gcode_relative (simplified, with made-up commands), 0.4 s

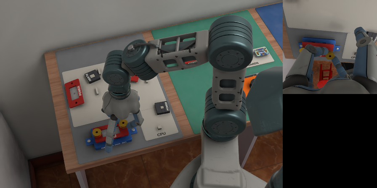R 401 -11 917, 0 0 -100, -98 -19 0, 22, tips 0 -20 157, 98 0 155, 0 21 157, -99 0 155. Camera -20 461 1941, 35 -47 -81, -82 -58 -1

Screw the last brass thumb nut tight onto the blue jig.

G91 G1 X0.0 Y0.1 Z-2.4 A0.0 B0.0 C2.6 S7.1
